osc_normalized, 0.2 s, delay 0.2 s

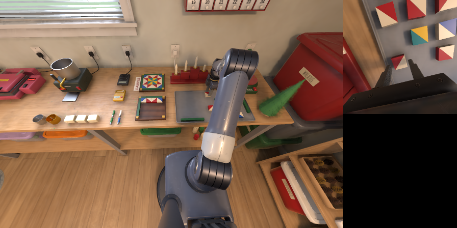R 610 -162 47, 1 1 -100, -100 -5 -1, 48. Base. Camera 11 150 687, 54 -2 -84, -5 -100 0

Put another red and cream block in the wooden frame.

[0.000, 0.007, 0.000, 0.000, 0.000, 0.000, 0.13, 0.000, 0.000, 0.000]
